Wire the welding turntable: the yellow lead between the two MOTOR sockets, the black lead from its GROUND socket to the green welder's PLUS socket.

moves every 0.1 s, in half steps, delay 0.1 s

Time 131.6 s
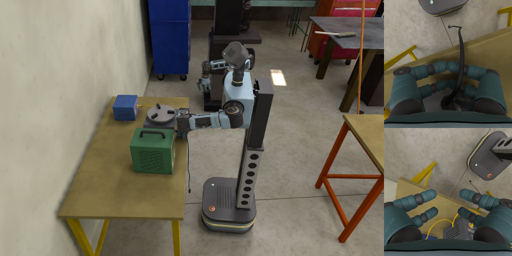C540 R528783705494600497548500412034t519475609i519525610m481525609r481474610e608717707 L490821612495600501464500407000t519506609i519493609m481493609r481507609e497735541

hold
Lm500502499r500498499
hold
hold
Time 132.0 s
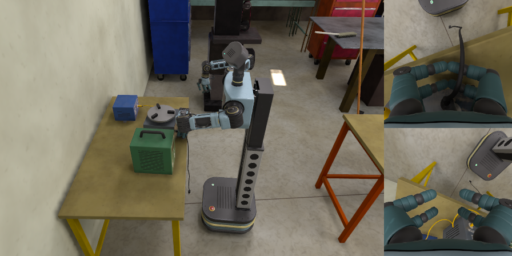C540 R528783705494600497548500412034t519475609i519525610m481525609r481474610e608717707 L490821612495600501464500407000t519506609i519493609m481493609r481507609e497735541

hold
hold
hold
hold
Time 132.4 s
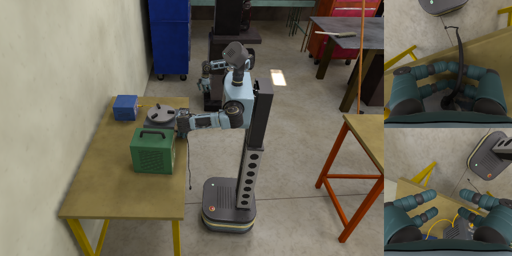C540 R528783705494600497548500412034t519475609i519525610m481525609r481474610e608717707 L490821612495600501464500407000t519506609i519493609m481494609r481507609e497735541

hold
hold
hold
hold
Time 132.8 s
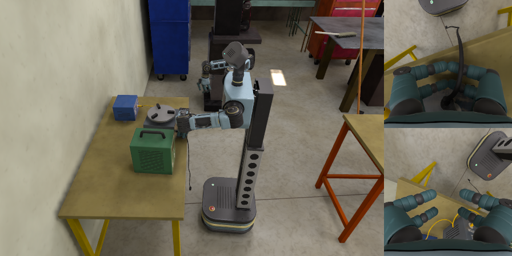C540 R528783705494600497548500412034t519475609i519525610m481525609r481474610e608717707 L490821612495600501464500407000t519506609i519493609m481494609r481507609e497735541

hold
hold
Li500502499
hold
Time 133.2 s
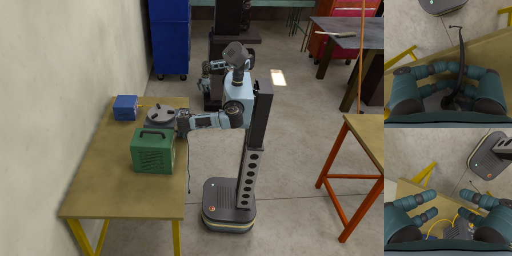C540 R528783705494600497548500412034t519475609i519525610m481525609r481474610e608717707 L490821612495600501464500407000t519506609i519493609m481494609r481507609e497735541

hold
hold
hold
hold
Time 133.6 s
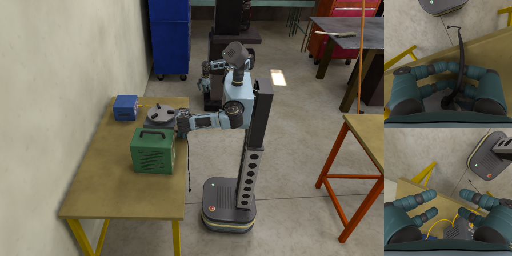C540 R528783705494600497548500412034t519475609i519525610m481525609r481474610e608717707 L490821612495600501464500407000t519506609i519493609m481494609r481507609e497735541

hold
hold
hold
hold
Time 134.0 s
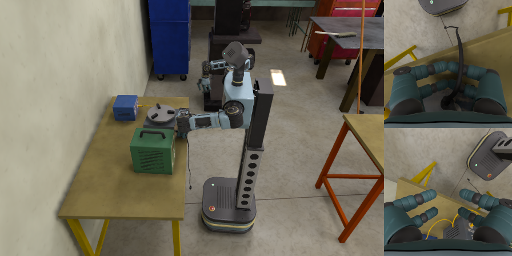C540 R528783705494600497548500412034t519475609i519525610m481525609r481474610e608717707 L490821612495600501464500407000t519506609i519493609m481494609r481507609e497735541

hold
hold
hold
hold
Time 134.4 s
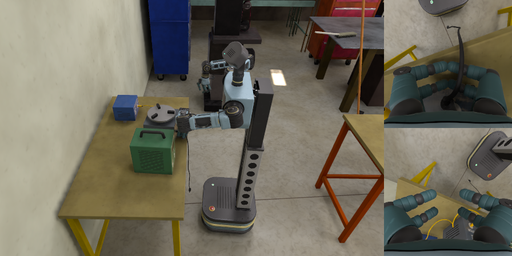C540 R528783705494600497548500412034t519475609i519525610m481525609r481474610e608717707 L490821612495600501464500407000t519506609i519493609m481494609r481507609e497735541

hold
hold
L518490489500508500500
L533482481500514500500
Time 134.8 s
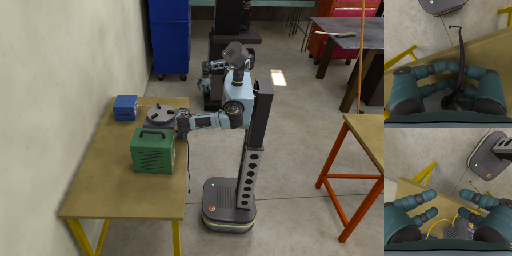C540 R528783705494600497548500412034t519475609i519525610m481525609r481474610e608717707 L490821612495600502464500407000t519506609i519493609m481494609r481507609e497735541

L547474470500520500500
L553466466500522500500t500495496i500508494m500508494r500492494
L550448458500524500500t500491493i500514488m500514488r500486488e486456460
L542428450500526500500t500489491i500516485m500516485r500484485
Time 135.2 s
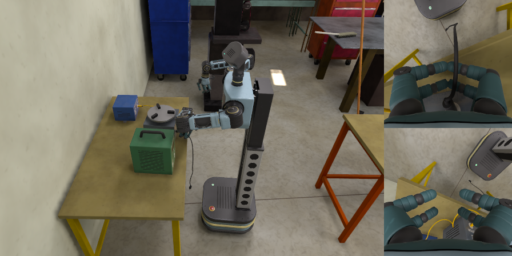C540 R528783705494600497548500412034t519475609i519525610m481525609r481474610e608717707 L497817608495600502453500412000t519505608i519494608m481494608r481506608e495730536

L534408445498528498500
L530394439498528496500i500516486
L528384437498528496500
L527380433498528498500
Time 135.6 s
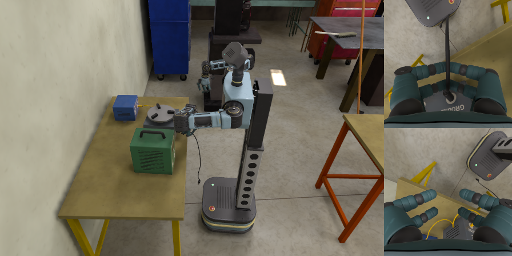C540 R528783705494600496548500412034t519475609i519525610m481525609r481474610e608717707 L502802599497600502440500420000t519504608i519495608m481495609r481505608e494720525

L527378433498530498500
L526378435498530498500
L524380435498530498500
L522384435496528498500
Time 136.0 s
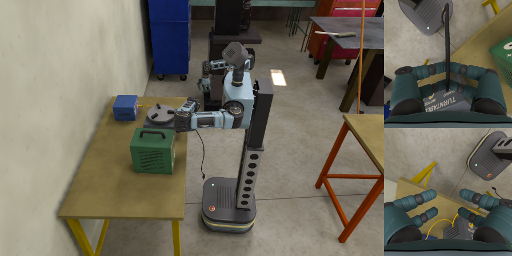C540 R528783705494600497548500412034t519475609i519525610m481525609r481474610e608717707 L507782589498600502427500431000t519504608i519495608m481495609r481505608e496709512

L519390431496528498500
L515398427498530498500r500485486e541452424
L509410418498530498500e549466414
L502426408498532498500e558478404
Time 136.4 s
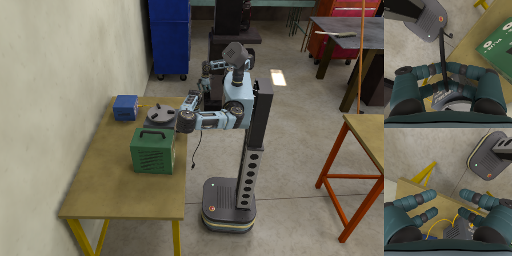C540 R528783705494600496548500412034t519475609i519525610m481525609r481474610e608717707 L509764577499600501417500445000t519504608i519495608m481495609r481505608e503701499

L494442396498532498500e568500399
L486458386498534500500e580514395
L481468377500534500500
L479476371500534500500m500516484
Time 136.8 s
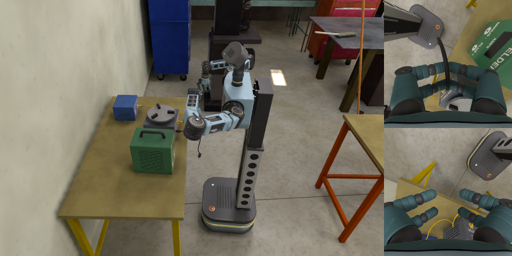C540 R528783705494600496548500412034t519475609i519525610m481525609r481474610e608717707 L508756561500600500408500462000t519504608i519495608m481495609r481505608e516703482

L477480365500534500500
L473484365500536500500
L465492369500536502500
L459500377500536502500
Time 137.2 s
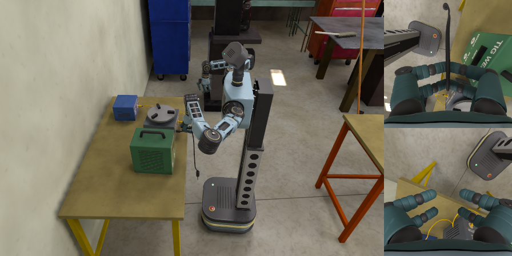C540 R529783705494600497548500412034t519475609i519525610m481525609r481474610e608717707 L503753539500600500402500481000t519504608i519495608m481495609r481505609e535709468

L452512388500534502500
L446522398498534500500
L438532406498532500500
L431542411498532502500
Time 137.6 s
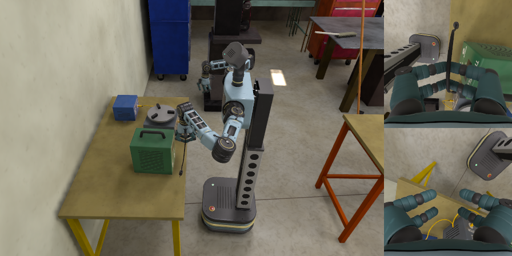C540 R528783705494600497548500412034t519475609i519525610m481525609r481474610e608717707 L495755521500600500400500501000t519504608i519495608m481495609r481505609e545714464

L425550415500532502500
L421554419500532502500
L419558423500532502500
L419562429500530504500
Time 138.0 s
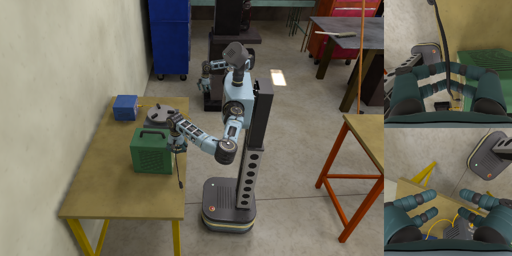C540 R528783705494600497548500412034t519475609i519525610m481525609r481474610e608717707 L483764508501600500402501519000t519504608i519495608m481495609r481505608e544715464

L421566435500530504500
L426570443500530504500
Re500500502 L432576453500530504500e459502516
L441580462498528504500
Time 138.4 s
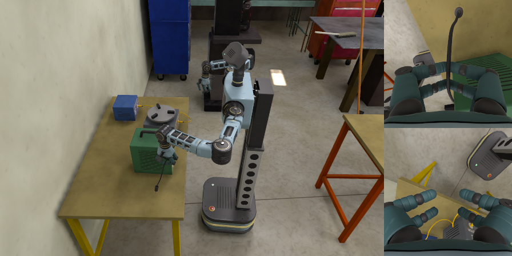C540 R528783705494600497548500412034t519475609i519525610m481525609r481474610e608717707 L470775497501600501407501536000t519504608i519495608m481495609r481505608e538716466

L447584474498526504500
L451590482498524502500
L453594488500524502500
L456594492500524502500
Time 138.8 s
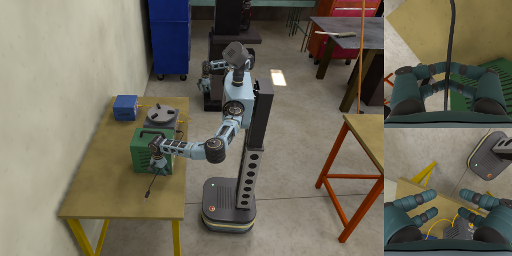C540 R528783705494600497548500412034t519475609i519525610m481525609r481474610e608717707 L461789492501600500413501549000t519504608i519495608m481495609r481504608e530718470

L460586494500522504500
L468574495500518504500
L480548499500512502500
L490524500
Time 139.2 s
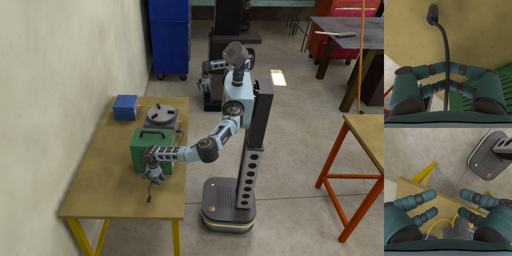C540 R528783705494600497548500412034t519475609i519525610m481525609r481474610e608717707 L454803491500600501420500559000t519504608i519495608m481495609r481504608e524722474

hold
hold
hold
hold
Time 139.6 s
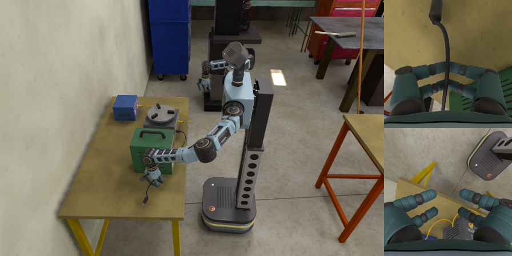C540 R528783705494600497548500412034t519475609i519525610m481525609r481474610e608717707 L453805491500600500421500561000t519504608i519495608m481495609r481504608e523722474

hold
hold
hold
hold
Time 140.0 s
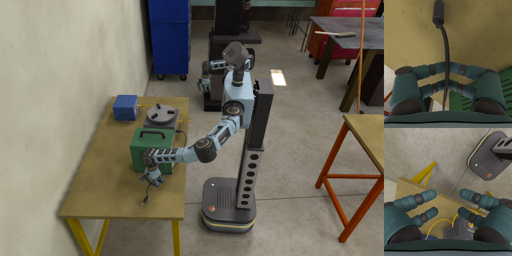C540 R528783705494600497548500412034t519475609i519525610m481525609r481474610e608717707 L453805491500600500421500561000t519504608i519495608m481495609r481504608e523722474

hold
hold
hold
L482500495500506502500
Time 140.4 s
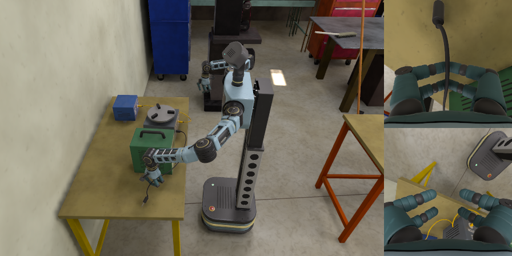C540 R528783705494600497548500412034t519475609i519525610m481525609r481474610e608717707 L453805491500600500421500561000t519504608i519495608m481495609r481504608e523722474

L462502489500512502500
L439502484498516500500
L429504483498518500500
L431506487498520502500
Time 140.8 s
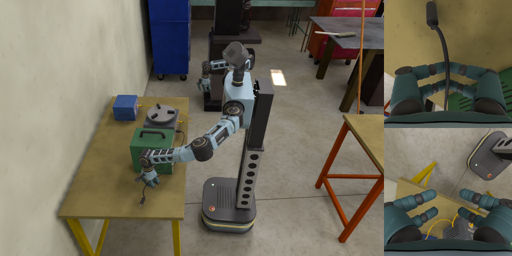C540 R528783705494600497548500412034t519475609i519525610m481525609r481474610e608717707 L445805489500600500426500567000t519504608i519495608m481495609r481504608e516724480

L444512492500518502500
L474524503500514502500
L501536516500510502500e489510514
L521544525498508502500
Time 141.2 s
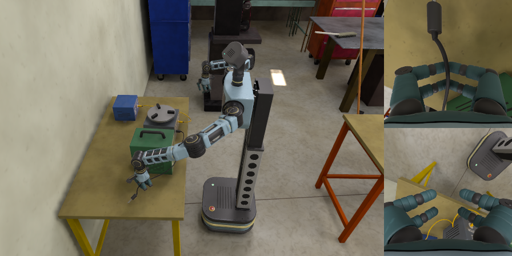C540 R528783705494600497548500412034t519475609i519525610m481525609r481474610e608717707 L438809489500600500432500573000t519504608i519495608m481495609r481504608e511727487

L531548529498506502500
L533548533500506500500
L533548533500506500500
L531546531500506500500
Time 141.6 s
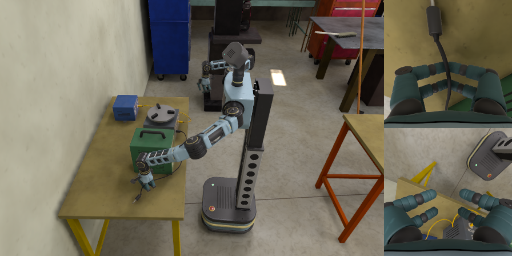C540 R528783705494600497548500412034t519475609i519525610m481525609r481474610e608718707 L443817494500600499435500576000t519504608i519495608m481495609r481504608e512729485

L527542527
L521528517
L512514510502502500500
Lt500490492
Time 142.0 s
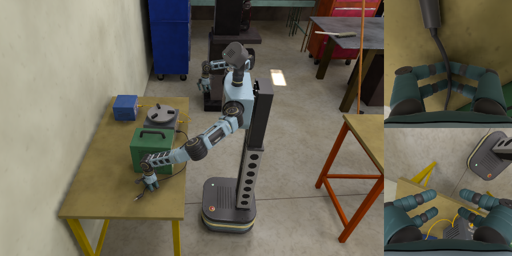C540 R528783705494600497548500412034t519475609i519525610m481525609r481474610e608718707 L447823498499600499436500577000t519504608i519495608m481495609r481504608e513731485

hold
hold
Li500515486m500515485
Lt500497496i500508492m500508491r500493492
Lt500511502i500492501m500492500r500509501
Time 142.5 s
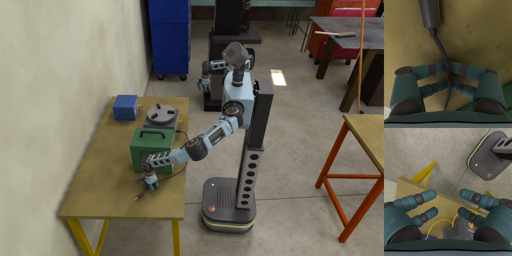C540 R528783705494600497548500412034t519475609i519525610m481525609r481474610e608718707 L447823498499600500437500577000t519504608i519495608m481495609r481505608e513731485

Lt500519504i500481504m500479503r500519504
Lt500521504i500478504m500479503r500519504
Lm500484503r500517503
Li500491501m500492501
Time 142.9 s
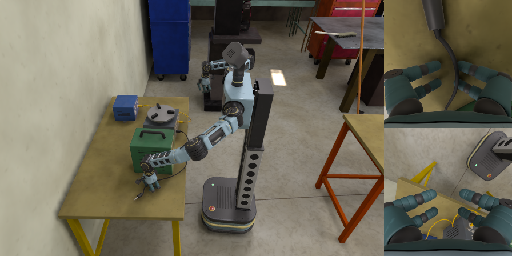C540 R528783705494600497548500412034t519475609i519525610m481525609r481474610e608718707 L447823498499600500437500577033t519525611i519476611m481476611r481523611e513731485

hold
Lr500502500
hold
hold
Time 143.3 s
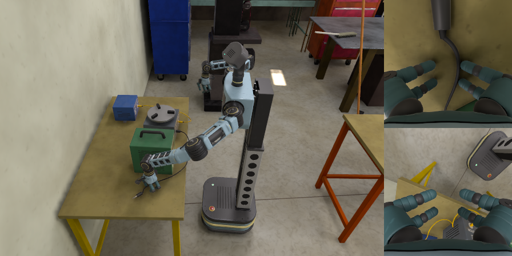C540 R528783705494600497548500412034t519475609i519525610m481525609r481474610e608718707 L447823498499600500437500577038t519527611i519473612m481473612r481527612e513731485

hold
L502478500t500501501i500499501m500499501r500501501
L500456502500498500500
L496440500500484500500
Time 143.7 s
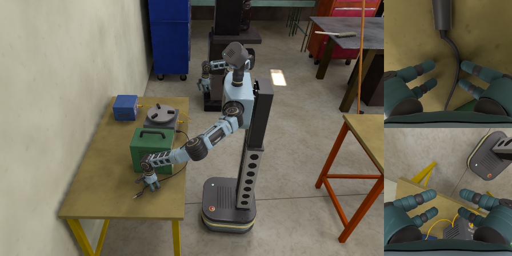C540 R528783705494600497548500412034t519475609i519525610m481525609r481474610e608718707 L446820498499600500436500577040t519528612i519472612m481472612r481528612e513729484

L494442498500466500500
L492454492502440500500
L487468486502420500500
L487480484502406500500
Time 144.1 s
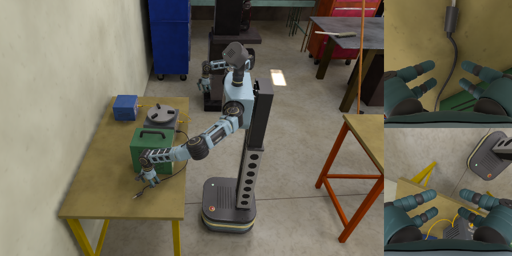C540 R528783705494600497548500412034t519475609i519525610m481525609r481474610e608718707 L445812497499600500417499556040t519528612i519472612m481472612r481528613e514726482

L487484482502400500500
L487486484502400500500
L487484482504398500500
L487484484504398500500
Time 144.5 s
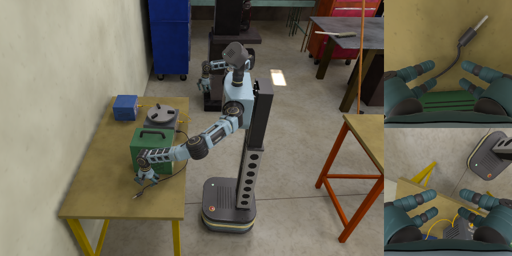C540 R528783705494600497548500412034t519475609i519525610m481525609r481474610e608718707 L442809495499600502400499501040t519528612i519472612m481472613r481528613e514726483

L485484483502398500500e490492508
L485486485502400500500
L485484483502400502500
L487486482502398502500
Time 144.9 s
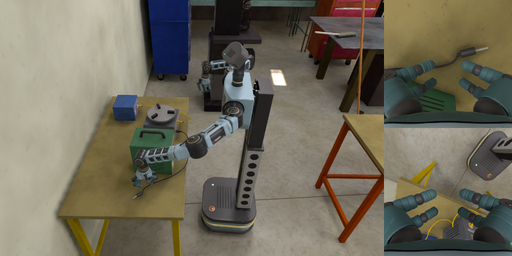C540 R528783705494600497548500412034t519475609i519525610m481525609r481474610e608718707 L440807492498600502416499446040t519528612i519472612m481472613r481528613e513725484

L487484482500398502500
L487484484500398502500
L485484485500398504500
L485484487500398504500
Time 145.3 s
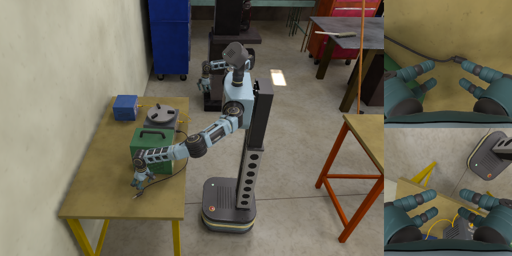C540 R528783705494600497548500412034t519475609i519525610m481525609r481474610e608718707 L437805489495600501461499408040t519528612i519472612m481472613r481528613e512724484

L485486487500400504500
L485486485500400504500
L485486485500398504500
L487484484500398504500
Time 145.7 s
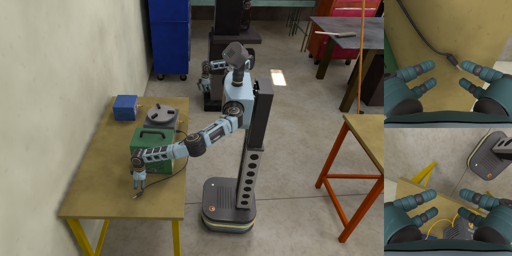C540 R528783705494600497548500412034t519475609i519525610m481525609r481474610e608718707 L434802487494600498518499402040t519528612i519472612m481472613r481528613e511724486

L487484484500402504500
L490486488500416502500
L492490490500434502500e487494517
L496494494500460502500
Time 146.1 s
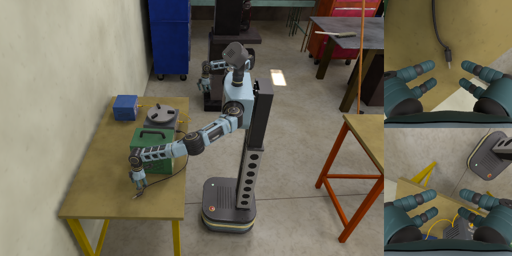C540 R528783705494600497548500412034t519475609i519525610m481525609r481474610e608718707 L432800484494600495564500423040t519528612i519472612m481472613r481528613e509723488

hold
hold
L502498500500498500500
hold
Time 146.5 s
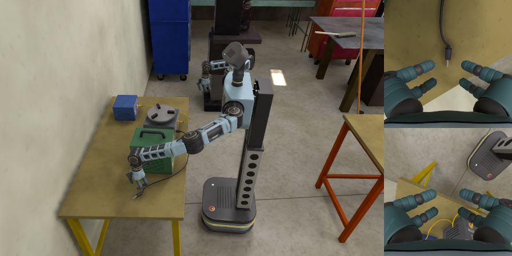C540 R528783705494600497548500412034t519475609i519525610m481525609r481474610e608718707 L432800484494600494570500429040t519528612i519472612m481472613r481528613e508723488

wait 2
L506518504500494500500t500497497i500503497m500503497r500497497
L510540508500488500500
L517570515500480500500
L519588519500474500500t500497499i500504498m500504498r500496498
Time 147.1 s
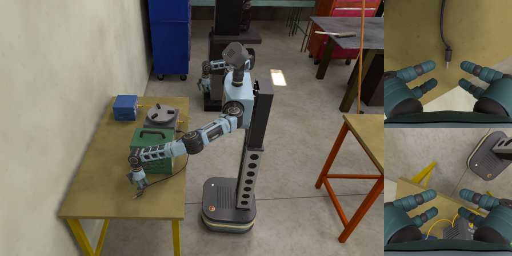C540 R528783705494600497548500412034t519475609i519525610m481525609r481474610e608718707 L433804485495600494573500432035t519526610i519474610m481474610r481526610e508725489

L517590517500478500500t500500501i500500499m500500499r500500499
L510578510t500501500i500499500
L506562504t500501500m500499500r500501500
L504546500i500499501
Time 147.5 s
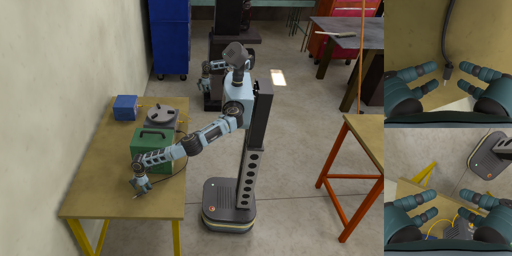C540 R528783705494600497548500412034t519475609i519525610m481525609r481474610e608718707 L435818487496600494580499440034t519525610i519475609m481475609r481525609e506732494

L502528500
hold
L502502500
hold
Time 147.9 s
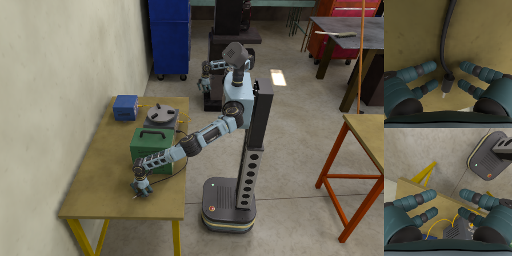C540 R528783705494600497548500412034t519475609i519525610m481525609r481474610e608718707 L435823487496600494580500440035t519525610i519474610m481475609r481525609e506735496

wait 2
L502504500t500496499i500504499m500505500r500495500
L502508500
Lt500495500m500505500
Lt500495500i500505500m500505500r500495500
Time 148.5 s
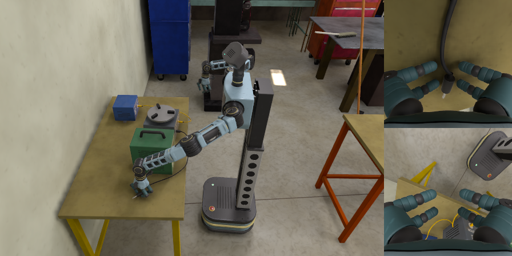C540 R528783705494600497548500412034t519475609i519525610m481525609r481474610e608718707 L435824487495600494580500441029t519522609i519477609m481479609r481521609e506735496

Lt500495500m500505500r500495500
Lt500495500i500504500m500505500r500495500
Lt500495501i500504501m500505500r500495500
L502504500t500496501i500504501m500499500r500500499
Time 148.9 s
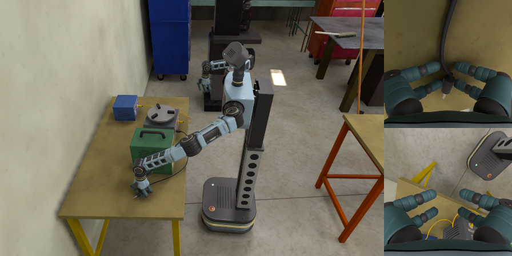C540 R528783705494600497548500412034t519475609i519525610m481525609r481474610e608718707 L435824487496600494580500441018t519516608i519481608m481483609r481517610e506735496

Lt500496501i500504501
Lt500495500i500505500m500499499r500500499
Lt500495500
Lt500495501i500504501
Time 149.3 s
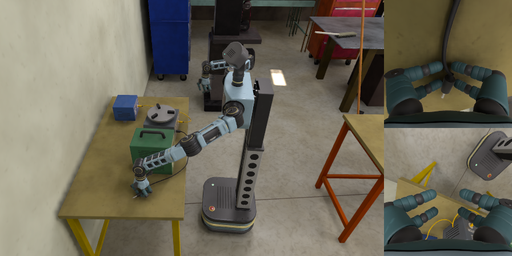C540 R528783705494600497548500412034t519475609i519525610m481525609r481474610e608718707 L435824487496600494580500441008t519510609i519486608m481482609r481518609e506735497

Lt500496501i500504501
Lt500495501i500504501
Lt500499500i500501500
L502502498t500495496i500508495m500508496r500492496
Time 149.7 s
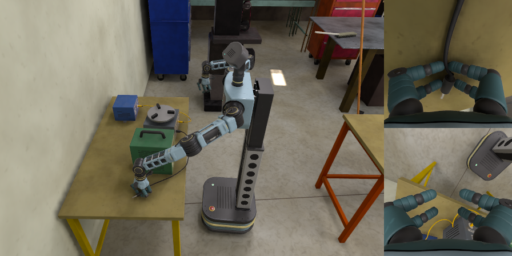C540 R529783705494600497548500412034t519475609i519525610m481525609r481474610e608718707 L435823487496600494580500441004t519507610i519487610m481482609r481518609e506735496

L502484500t500491492i500515489m500515490r500485490
L502462500t500488489i500519484m500519485r500481485
L502442500m500518486
L504436500
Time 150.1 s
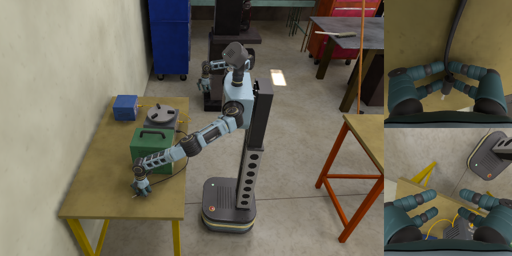C540 R528783705494600497548500412034t519475609i519525610m481525609r481474610e608718707 L434820487496600494580500440003t519506609i519488609m481485608r481515608e507732493

L504452498i500518485r500483486
hold
hold
hold
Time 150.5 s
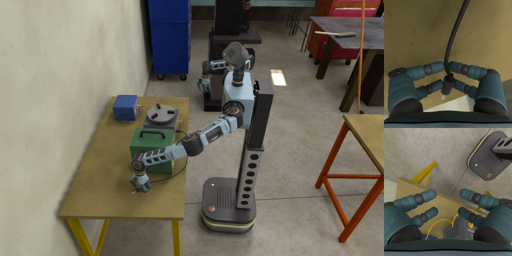C540 R528783705494600497548500412034t519475609i519525610m481525609r481474610e608718707 L435813487495600493580500440002t519506609i519488609m481485608r481515608e508728490

L502498500
hold
B497499500
B488496500
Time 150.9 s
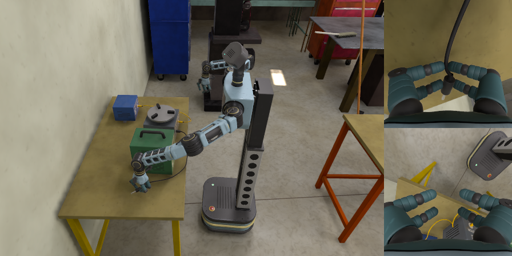C540 R528783705494600497548500412034t519475609i519525610m481525609r481474610e608718707 L435813487496600494580500440002t519506609i519488608m481485608r481515608e508728490

B476493500
B464489500
B454486500
B446484500
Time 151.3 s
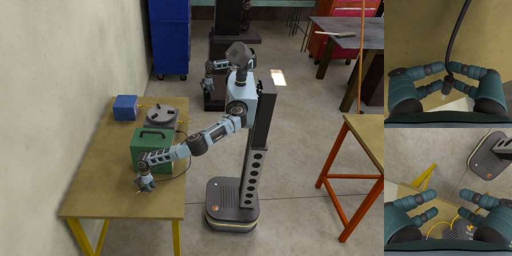C540 R540783707494600497548500412034t519475609i519525610m481525609r481474610e624718709 L446814490496600494580500440002t519506609i519488608m481485608r481515608e524728493

B442482500
B441482500
B442482500
B447484500
